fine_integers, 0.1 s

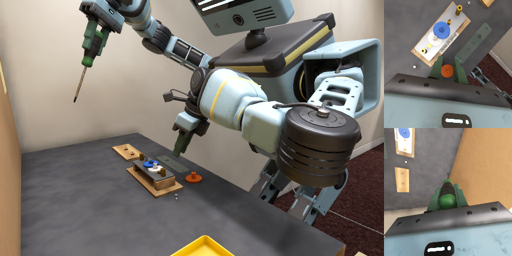R 614 -83 376, 40 12 -91, 69 61 39, 29. L 424 48 91, 27 -33 -91, -77 -63 0, 26. Base. Camera 658 641 322, -41 -88 -25, -91 42 -2
61398,-8348,37599,11880,25235,4168,2881,42394,4762,9126,26191,-12400,5823,2589,0,0,0

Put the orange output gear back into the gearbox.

61401,-8387,37640,11883,25227,4167,64,39427,6455,7828,26198,-12400,5756,2589,-12,-14,-1
